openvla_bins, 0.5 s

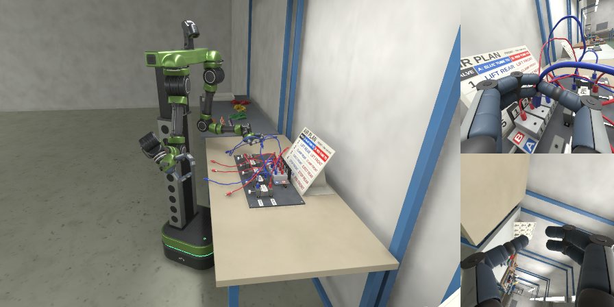R -160 72 1133, 96 24 -15, 24 -97 -5, 24, tips 0 -21 130, 12 20 130, -12 20 131. L 200 -80 1678, 61 25 -75, -74 51 -43, 0, tips 0 9 129, 12 -6 130, -12 -8 131. Base. Camera 804, 0 -91 -40

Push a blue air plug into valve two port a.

128 128 128 128 128 128 49 128 128 128 128 128 128 128 128 128 165 178 112 115 71 140 1 128 128 128 128 128 128 128 128 128 128 128 128
